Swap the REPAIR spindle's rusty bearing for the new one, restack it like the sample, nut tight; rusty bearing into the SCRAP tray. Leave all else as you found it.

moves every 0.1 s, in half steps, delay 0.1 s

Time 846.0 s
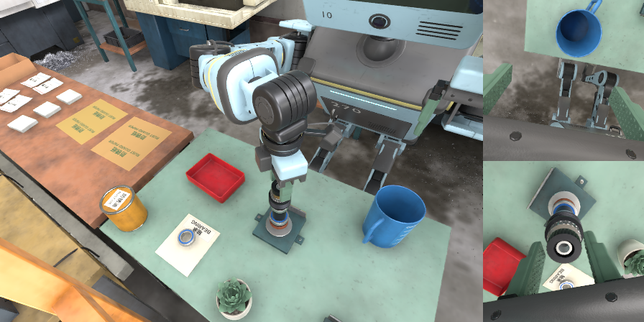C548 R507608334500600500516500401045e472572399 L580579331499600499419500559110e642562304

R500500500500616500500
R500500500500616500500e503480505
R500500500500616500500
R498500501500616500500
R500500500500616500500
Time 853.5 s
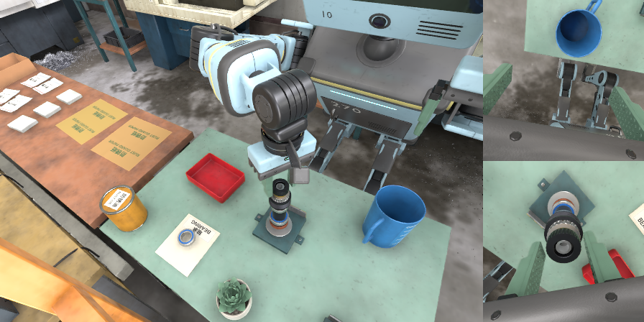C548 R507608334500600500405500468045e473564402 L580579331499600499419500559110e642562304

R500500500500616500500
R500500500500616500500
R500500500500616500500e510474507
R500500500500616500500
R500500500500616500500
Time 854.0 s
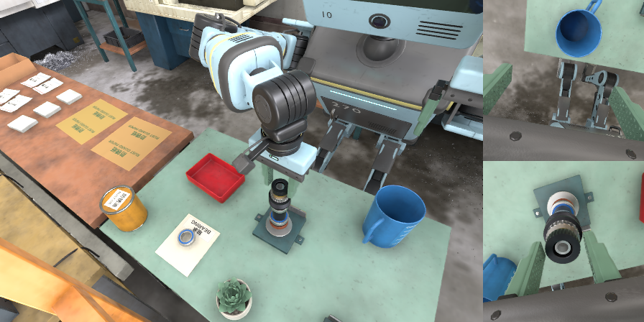C548 R507608334500600500428500570045e475559403 L580579331499600499419500559110e642562304

R500500500500616500500
R500500500500616500500
R500500500500616500500e518470505
R500500500500616500500
R500498500498614501500
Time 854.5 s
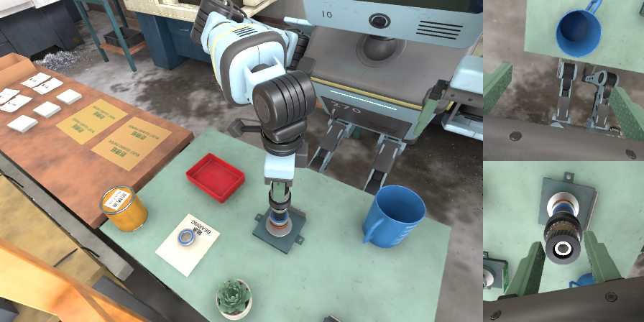C548 R507608334500600500528500596045e479552405 L580579331499600499419500559110e642562304

R500500500500590500500
R500500500500558500460e501498502
R500500500500528500460
R500500500500508500460
R500500500500502500490
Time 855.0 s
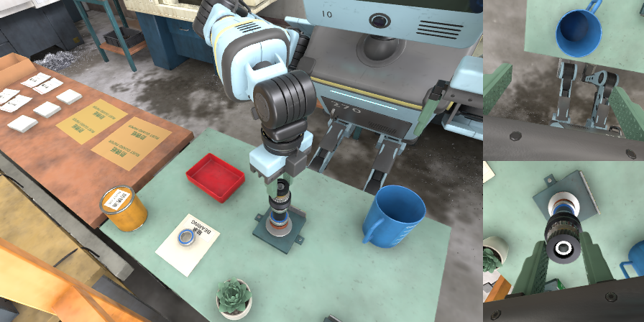C548 R507608334500600500577500564035e481549405 L580579331499600499419500559110e642562304

R500500500500496500490
R502500499502458499490e479536491
R500500500500412500500e465558485
R500500500500388500500
R500500500502382499500
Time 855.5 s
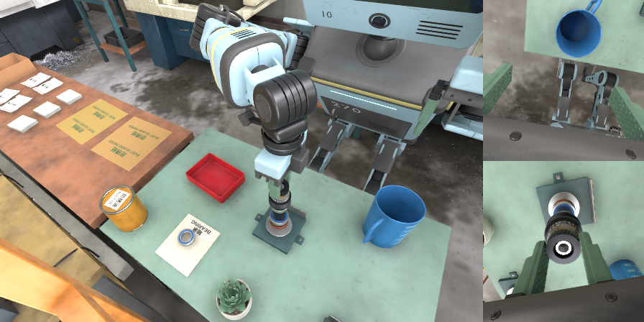C548 R507608333500600500544500590035e477555404 L580579330499600499419500559110e642562304

R501500502502380499500
R501500502502380499500
R501500502502380499500
R501500502502380499500
R501500502502382499500e497514495
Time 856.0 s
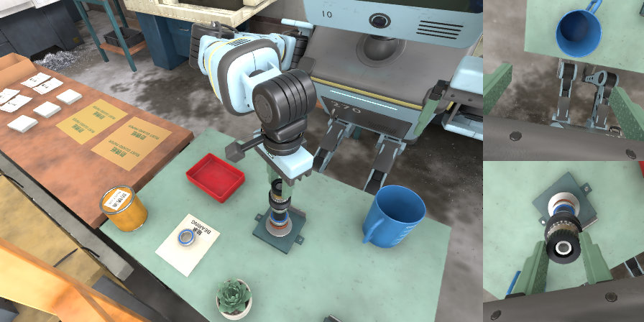C548 R507608333500600500439500579035e474563402 L580579330499600499419500559110e642562304

R501500502501382502500
R501500502501384502500e500504497
R501500502503388500500
R500500503501388502500
R500500503501384502500
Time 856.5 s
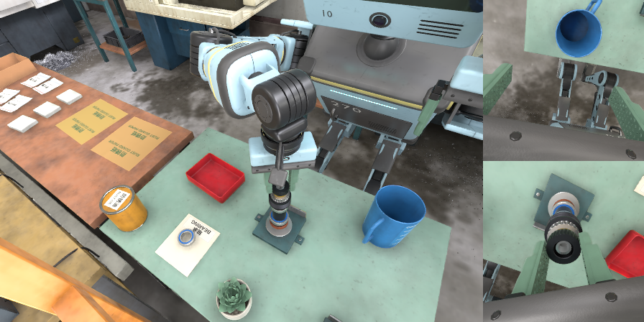C548 R507608333500600500401500484035e473566401 L580579330499600499419500559110e642562304

R500500503501382502500
R500500503501382502500e501508494
R500500503501380502500
R498500501501380502500
R498500501500380500500
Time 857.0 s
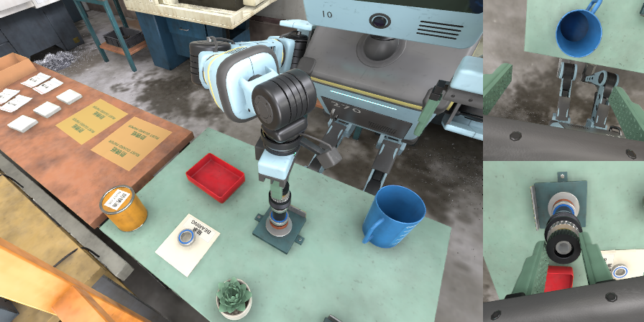C548 R507608333500600500471500404035e472570399 L580579330499600499419500559110e642562304

R498500501500382500500
R498500501498382501500
R498500501498382501500e499506498
R498500501500380500500
R498500501500380500500
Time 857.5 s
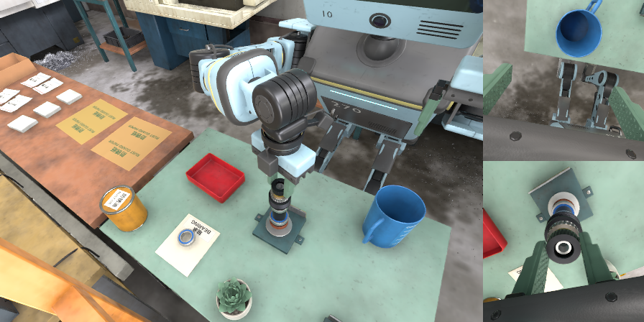C548 R507608334500600500573500431035e472574398 L580579331499600499419500559110e642562304

R498500501500380500500
R500498500500382500500
R500500500500412500500
R500500500500460500500
R500500500500490500500
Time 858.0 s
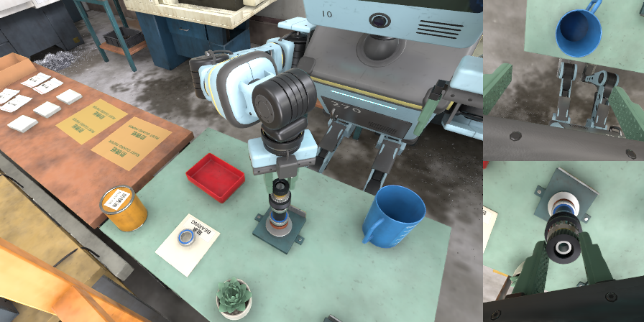C548 R507608334500600500598500519035e472577397 L580579331499600499419500559110e642562304

hold
R500500500500500500510
hold
hold
hold
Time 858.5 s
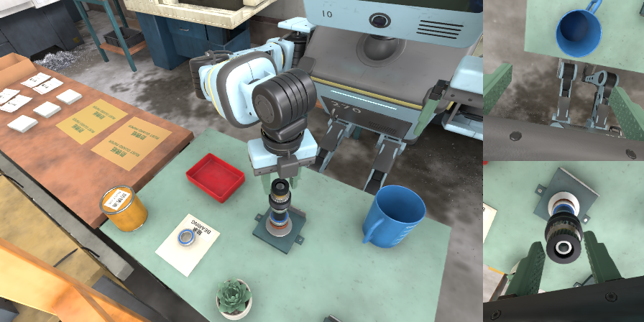C548 R507608334500600500598500520045e472577397 L580579331499600499419500559110e642562304

hold
R500500500500530500500e497474510
R500500500500578500500
R500498500500608500500e501476509
R500500500500614500500
R498498501500616500500
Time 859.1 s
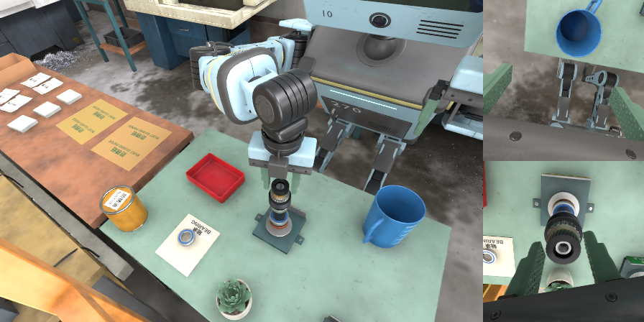C548 R507608334500600501593500462045e472573398 L580579331499600499419500559110e642562304

R500498500499616498500e500482507
R500502500500616500500
R500500500500616500500
R500502500500616500500
R500500500498616501500e503480508
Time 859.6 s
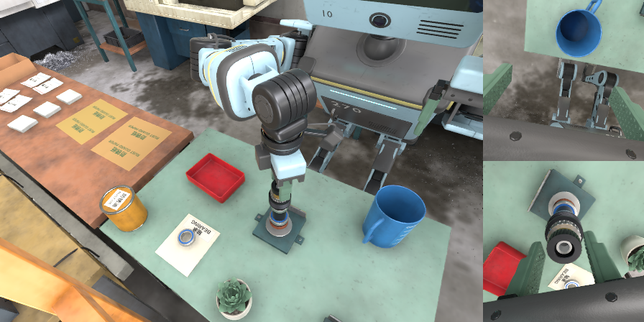C548 R507608334500600500510500400045e473569400 L580579331499600499419500559110e642562304

R500498500498614501500
R500498500500608500500
R500500500500608500500
R500502500500612500500
R500500500500614500500
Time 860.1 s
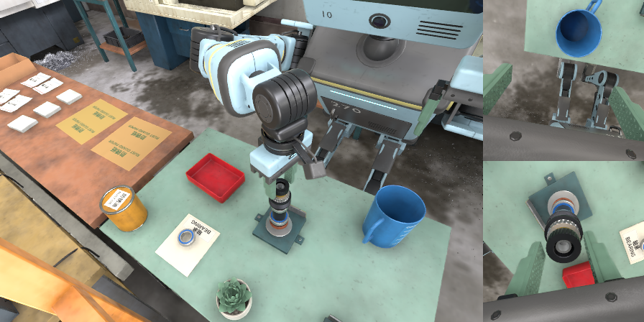C548 R507608334500600500419500442045e474564401 L580579331499600499419500559110e642562304

R500500500499616498500
R500500500498616501500
R500500500500616500500
R502500499500616500500
R500500500500616500500
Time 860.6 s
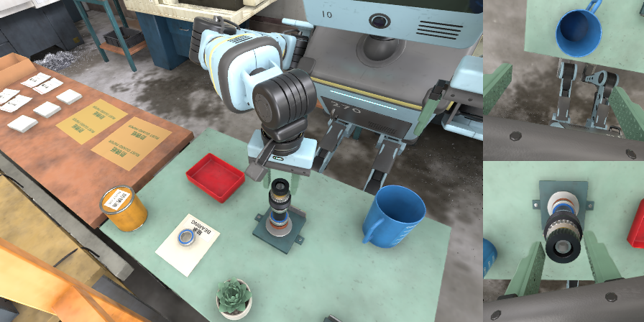C548 R507608334500600500411500545045e475560403 L580579331499600499419500559110e642562304

R500498500500616500500e511472509
R500500500500616500500
R500500500500616500500
R500500500500616500500
R500500500500616500500
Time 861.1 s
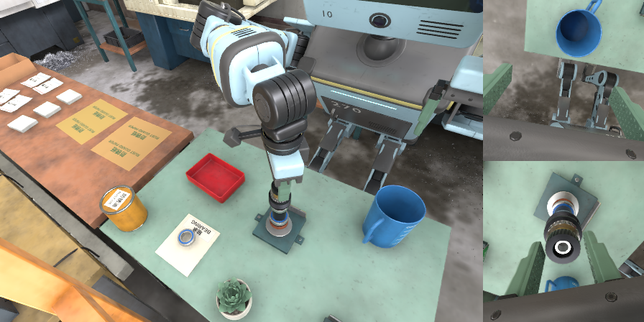C548 R507608334500600500498500600045e478554404 L580579331499600499419500559110e642562304

R500500500500616500500e519470506
R500500500500602500500
R500498500500570500500e502496503
R500500500500538500460
R497502500500516500460
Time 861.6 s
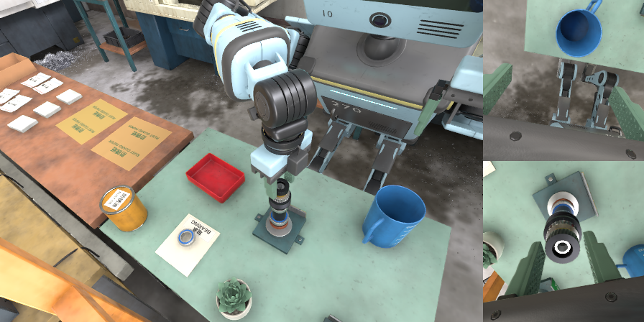C548 R507608334500600500574500567043e481549405 L580579331499600499419500559110e642562304

R500500500500504500463e498504497
Re496506498
R500500500500478500500e490514497
R502500499500430500500e475544488
R500500500500394500500e468560483
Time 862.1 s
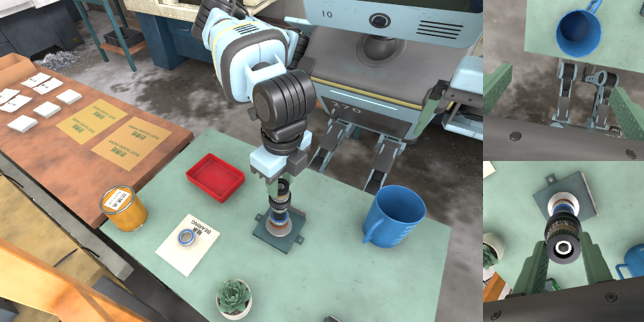C548 R507608334500600500568500573035e480551405 L580579331499600499419500559110e642562304

R500500500500382500500
R500498500500382500500
R501498502500382500500
R501498502500380500500
R501498502500380500500
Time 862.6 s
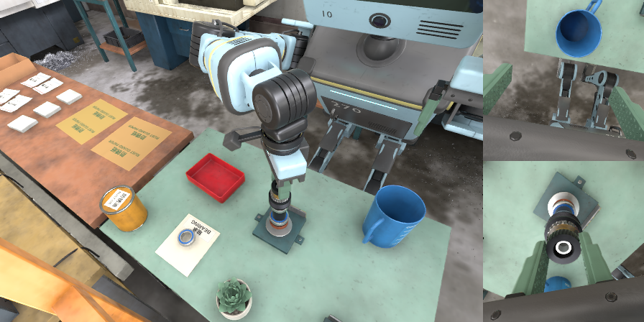C548 R507608333500600500467500594035e474562402 L580579330499600499419500559110e642562304

R501498502500382500500e497514495
R501498502500386500500
R501498502500388500500e499504498
R501498502500386500500
R501498502500384500500
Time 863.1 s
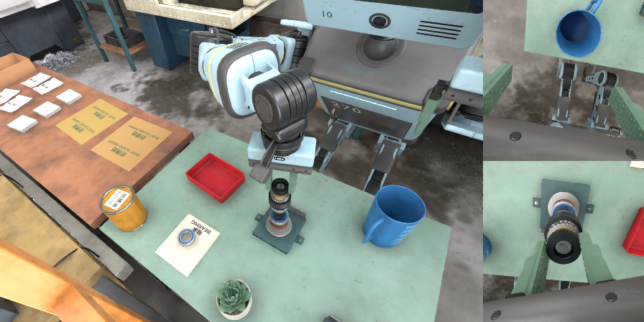C548 R507608333500600500401500515035e473566401 L580579330499600499419500559110e642562304

R500498503500382500500
R500498503500380500500e498510497
R500498503501380502500
R500498503501382502500
R500498503500382500500
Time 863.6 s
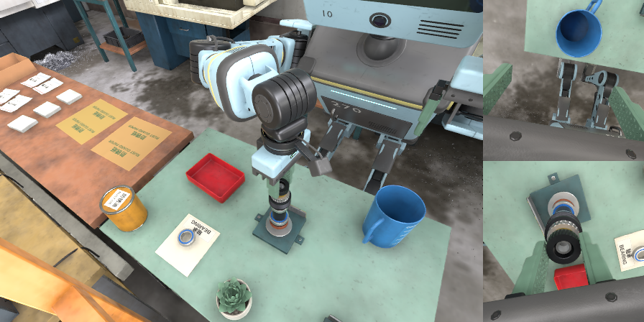C548 R507608333500600500443500418035e472570400 L580579330499600499419500559110e642562304

R498498501500380500500
R498498501501380502500
R498498501500380500500
R498498501500380500500e497508500
R498498501500382500500
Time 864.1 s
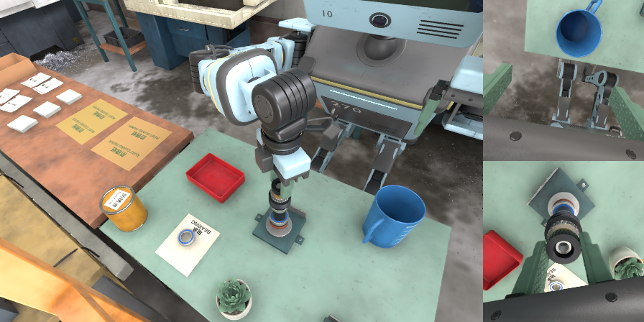C548 R507608333501600500548500413035e472574398 L580579330499600499419500559110e642562304

R498498501498382501500
R498498501498380501500
R498498501500380500500
R500498500500396500500e500502500
R500500500500440500500
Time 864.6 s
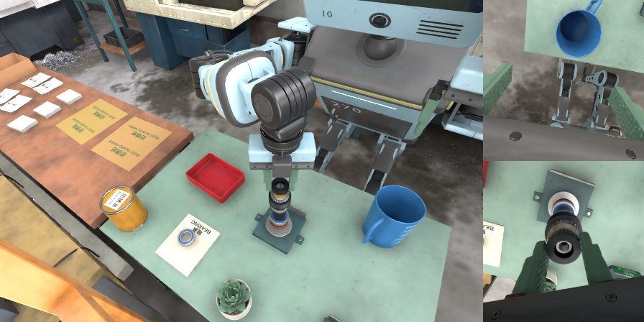C548 R507607334500600500600500503035e472577397 L580579331499600499419500559110e642562304

hold
hold
R500500500500500500510
hold
hold
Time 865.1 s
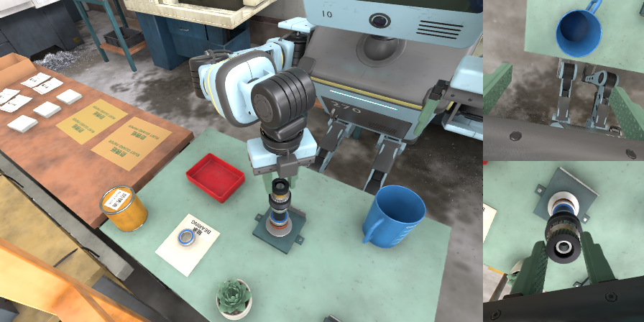C548 R507607334500600500598500520044e472577397 L580579331499600499419500559110e642562304

hold
hold
R500500500500532500500e500478507 Le500500500
R500500500500578500500
R500498500500606500500
R500500500500614500500
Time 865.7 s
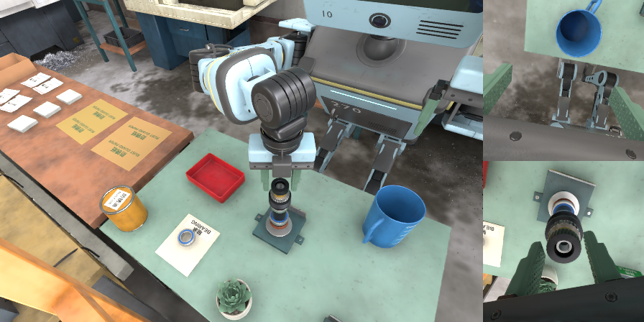C548 R507607334500600500598500483045e472574398 L580579331499600499419500559110e642562304

R500500500500616500500
R500500500500616500500
R500500500500616500500
R500500500500616500500
R500500500500616500500
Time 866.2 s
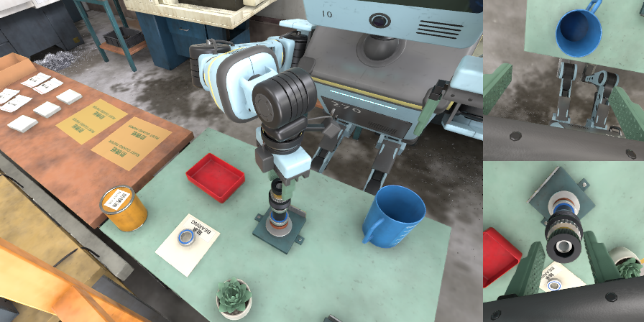C548 R507607334500600500531500405045e472572399 L580579331499600499419500559110e642562304

R500500500500616500500
R500500500500616500500e503478508
R500500500500616500500
R500500500498616501500
R500500500498616501500
